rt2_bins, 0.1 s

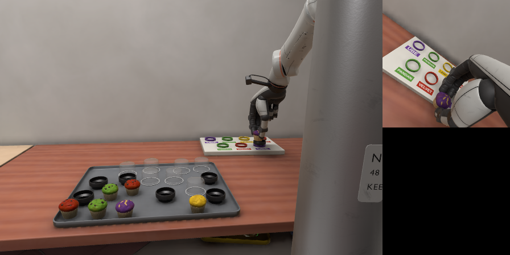R 766 12 904, 2 0 -100, 99 11 2, 33, tips 21 39 176, 34 93 178, 9 93 178, -14 58 86, -31 58 78. Base. Camera -215 249 1143, 97 2 -22, 3 -100 0

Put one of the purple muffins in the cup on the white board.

0 144 123 127 127 127 127 221 128 129 128 128 128 128 128 128 128 128 129 127 128 128 128 128 128 128
